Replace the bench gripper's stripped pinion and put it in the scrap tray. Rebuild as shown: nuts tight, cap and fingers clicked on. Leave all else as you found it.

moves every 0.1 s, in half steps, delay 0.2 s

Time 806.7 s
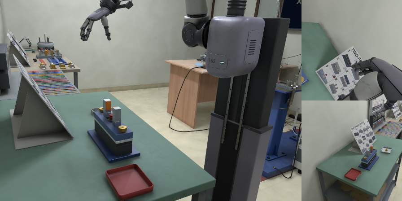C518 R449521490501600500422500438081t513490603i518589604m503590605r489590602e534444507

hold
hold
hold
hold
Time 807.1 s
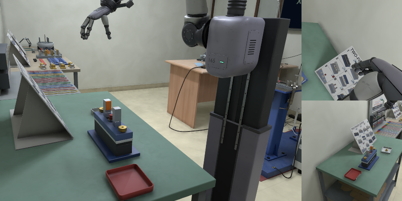C518 R450520490500600500422500438081t513490603i518589604m503590605r489590602e534445507

hold
hold
hold
hold
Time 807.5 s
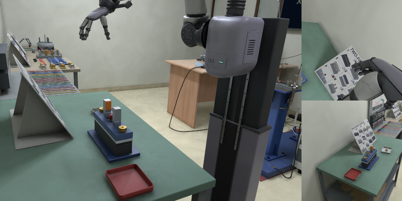C518 R450520490500600500422500438081t513490603i518589604m503590605r489590602e533445507

hold
R501500497
R498504490
R490512472500502504500
R480526448499504507500
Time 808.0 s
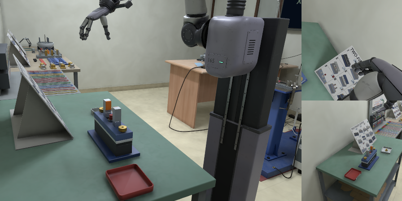C518 R450520490500600500422500438081t513490603i518589604m503590605r489590602e533445507

R472540423496508510500
R468554400493510514500
R469566381491516515500
R479574368490522513500
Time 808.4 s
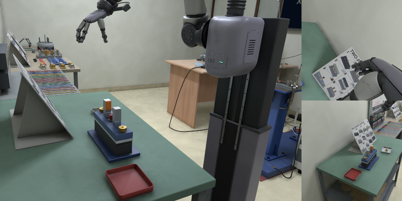C518 R446525482497600499420497440081t513490603i518589604m503590605r489590602e529446504

R493580362489528511500
R512582365488534507500
R531580374489540505500e422542501
R547572391491544499500e423546502
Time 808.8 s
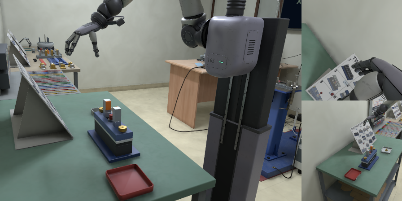C518 R443536462490599495414488450081t513490603i518589604m503590605r489590602e519451501

R561562409495546493500e428548500
R572552430499546487500e436546499
R578544449503544486500e445544498
R577534467506540484500e454540498
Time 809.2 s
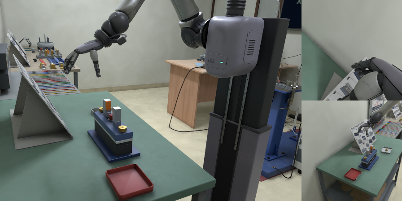C518 R451549444490599493404488475081t513490603i518589604m503590605r489590602e507458501

R569524479508532483500e462534499
R558514488507526486500e471528499
R543506493506518489500e478520500
R527502497
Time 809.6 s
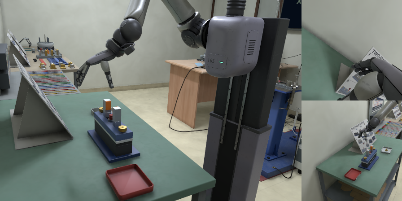C518 R461554440496600498400496492081t513490603i518589604m503590605r489590602e501464500

hold
hold
hold
hold
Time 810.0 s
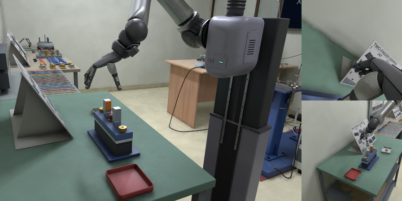C518 R465554439500600500400500498081t513490603i518589604m503590605r489590602e500465500

hold
hold
R504498498
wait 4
Rr500498500
Ri501500500m501500500r500479500
Ri502500500r501454487
Rm502500500r502450465
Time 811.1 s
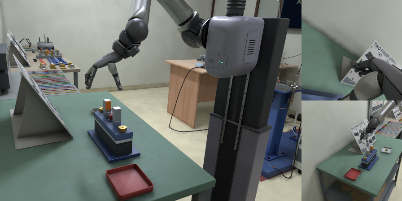C518 R465554439500600500400500498081t513490603i518589604m504590605r489584603e500465500

Rr502467455
Rr501490469
Rr501499486
Rr500500495
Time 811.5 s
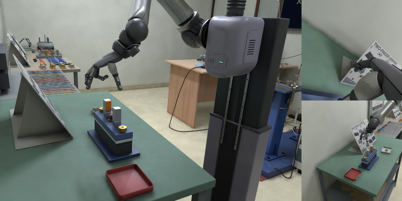C518 R465554439500600500400500498081t513489603i520589604m505590605r491534559e500465500

R502498506500496500500t500505501i500492501m500495500
R500504526500484500500t500512501i500485501m500488500
R499510553500468500500i500486501m500488500
R498520581500452500500t500512500i500489500m500488500
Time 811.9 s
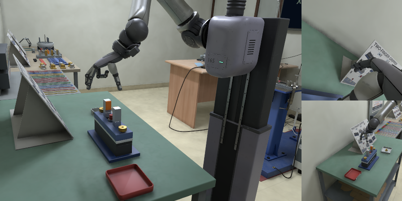C518 R465555441500600500400500494070t513497605i520578606m505582605r491534555e499465501

R498530598500442500500t500512500i500490500m500488500
R500540598500440500500t500507500i500497500m500489500
R502548586500446500500t500506500i500496500m500495500
R503552564500460500500t500501500i501500500
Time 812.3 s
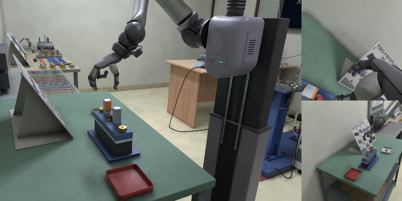C518 R464558454500600500405500469048t513509604i520568606m505569605r491534555e497465517

R504548540502474499500t501514499i500492499m500494499r500500499
R504534520502486499500t500503500i500498500m500498500r500499500
Rt501514498i499492499m500492498r500500499
Rt499496500i500502500m500502500r500500501
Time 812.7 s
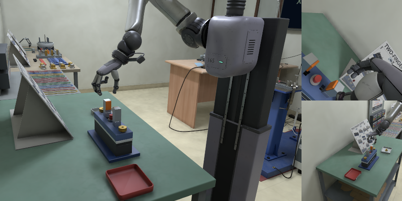C518 R464566462500600500413500451035t513517604i520564605m505564605r491534555e494469527

hold
Rm500504501
hold
R500502500
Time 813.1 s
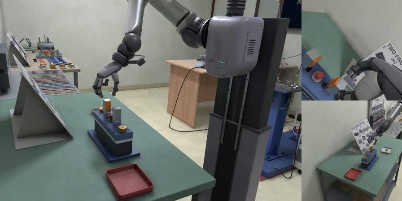C518 R464567463500600500413500451039t512514604i520565605m505565605r491534556e494470527

R500512500
R500526500
R500538500
R499544498e472542501
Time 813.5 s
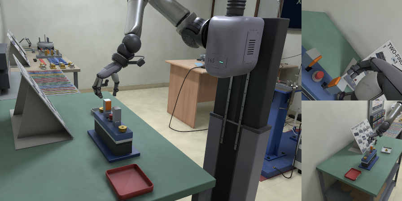C518 R464569463500600500413500451040t512513604i520565605m505566605r491534556e493471527

R502544499e475542502
R502536499e478536500
R502524499e487522499
Re492514501
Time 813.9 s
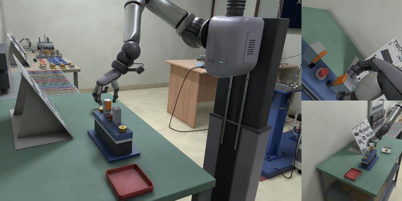C518 R464575463500600500413501451040t512513604i520565605m505566605r491534556e489477527

hold
hold
hold
Rt500505500i500495500m500495500
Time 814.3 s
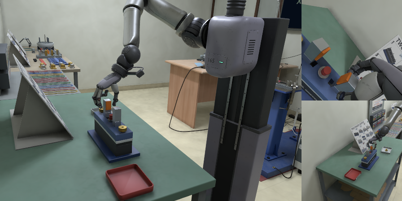C518 R464577463500600500413500451040t512513604i520565605m505566605r491534556e488479527

hold
Rt500505500i500495500m500495500
Rt500504500i500495500m500495500
Rt500504500i500496500m500495500
Rt500504500i500495500m500495500
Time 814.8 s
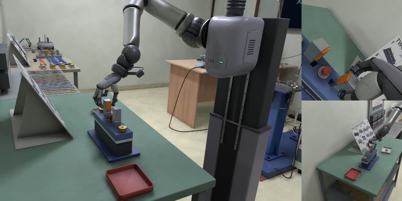C518 R464577463500600500413500451029t512518604i520559605m505560605r491534556e488479527

Rt500504500i500495500m500495500
Rt500504500i500495500m500495500
Rt500504500i500497500m500497500
Rt501511497i499495498m500495498r500500499
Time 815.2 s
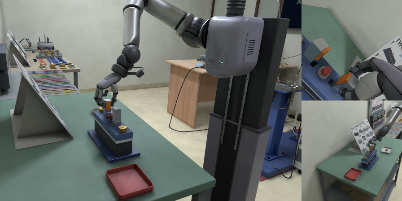C518 R464577463500600500413500451020t512522605i520554606m505554606r491534556e488479527

Rt503530487i498486494m499487493r500500497
Rt506543474i497478489m499479487
Rt507544471i496476488m498477486
R502492499i498475488m499476486r500500498
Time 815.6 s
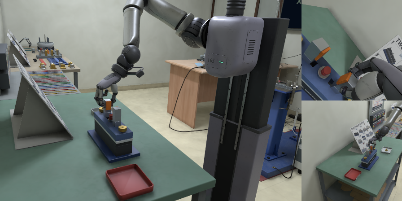C518 R464577462500600500413500451016t512525604i517553605m504553605r491534553e488479527

R500488500r500500498
R502484499r500500498
R502480499i497475488r500500498
R502476499
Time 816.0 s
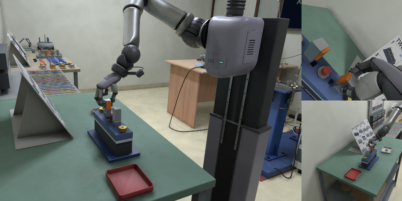C518 R464577463501600500413501451015t513525604i519553605m506553605r491534551e488479527

R504482500r500501498
hold
hold
Rr500501498
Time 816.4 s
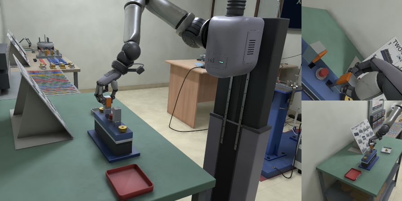C518 R464574463500600500413500451015t513526604i520553605m506553605r491535549e489476527

hold
hold
R502484499t506541474i496477489m498478487r500501499
R506472499500504500500t505535481i497481492m498481490
R519468505500520500500t504529487i497484495m499484493
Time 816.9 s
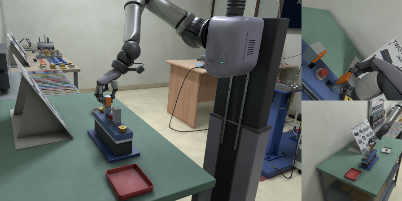C518 R464574463500600500413500451015t513526604i520553605m506553605r491536547e490476527

R539478510500540500500t503525490i497486496m498486494
R560500518500564500500t503523491i497488496m497487494
R575526522500582500500t503521492i498489496m498488495
R585550527501594502500t503520493m499489495
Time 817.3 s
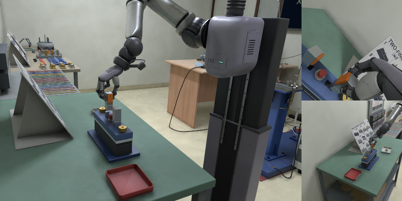C518 R468570464500600500406500466017t512524604i520553606m506554605r491536547e491473526

R587570526501598502500t502519494i499490497m499490496
R585586525501592502500t502518494
R575596522500582500500i499491497m499491496
R560598518500564500500t502518494
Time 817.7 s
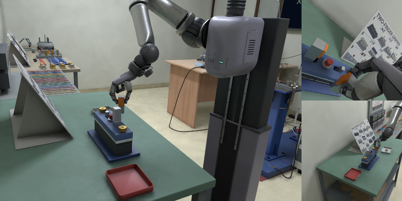C518 R480578468500600500401500510017t513524604i520553605m505553605r491536547e487479510

R542592512500546500500
R525576507500526500500t502517494
R514560503t502517495m500492497
R507542501i499492497
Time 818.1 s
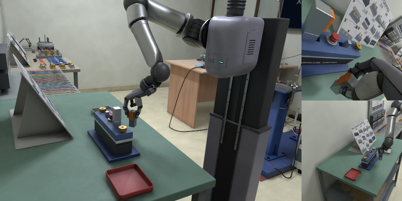C518 R489594471500600500411500545017t513524604i520553605m505553605r491536547e484492498

R504528500
hold
R502506499
hold
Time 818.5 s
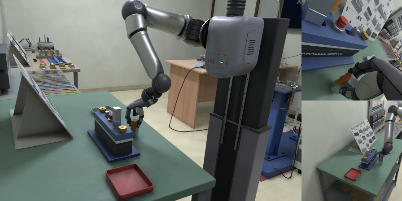C518 R489600471500600500411500546017t513523604i520553605m505553605r491536547e484497495

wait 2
Rt501509498i499496499m500496499
Rt500499500i500499500m500499500
R502498499t500499500i500502500m500501500
Rt500498500i500503500m500503500
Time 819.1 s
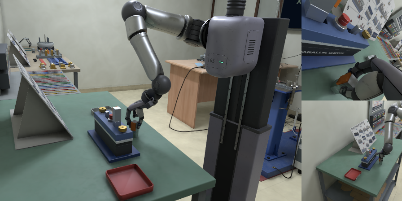C518 R489600471500600500411500546018t513523605i520553605m505553605r491536547e484497495

R502498499t500497500i500504500m500504500
Rt500493500i500508500m500509500r500499502
Rt500492500i500509500m500510500r500499504
Rr500499504
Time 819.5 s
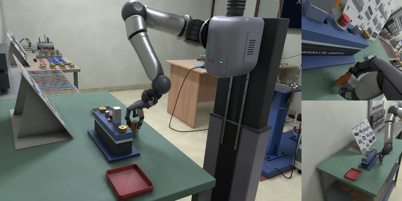C518 R489600471500600500411500546027t513519605i520558605m505558606r491536547e484497495

Rr500499505
Rr500499504
R502494499i500501500r500499504
R502472499
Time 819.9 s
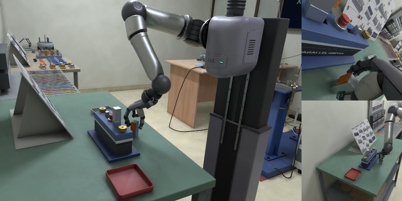C518 R489600471500600500411500546040t512513605i520565605m505566606r491535552e484497495

R502444499
R497410493500494500500e509434542
R493386483500482500500e517416556
R484376461500460500500e524410562
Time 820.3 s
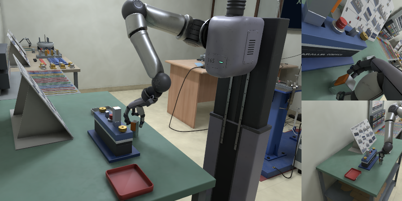C518 R489594471500600500411500546041t512513605i520566605m505566606r491534555e485491498

R472378440500438500500
R462394421501418502500
R456412406501406502500
R451436401501400502500
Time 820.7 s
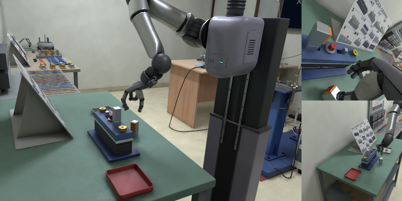C518 R486577465501600500403501526041t512513605i520566605m505566606r491534555e488478507

R452454403501402502500
R458476416499414503500
R467492433498430501500
R479500457498454501500
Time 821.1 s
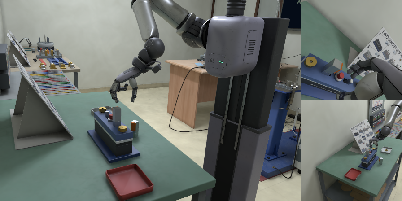C518 R478567448500600500405500469041t512513605i520566605m505566606r491534555e490474512

hold
hold
R501500497
hold
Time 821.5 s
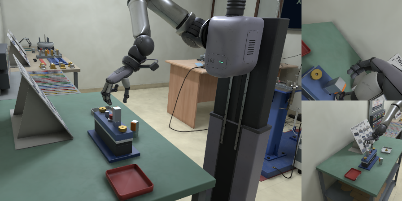C518 R475567443500600500413500451041t512513605i520566605m505566606r491534555e490474513

hold
R502522499
R504542498e483530486
R504556498e479540481
R504556498
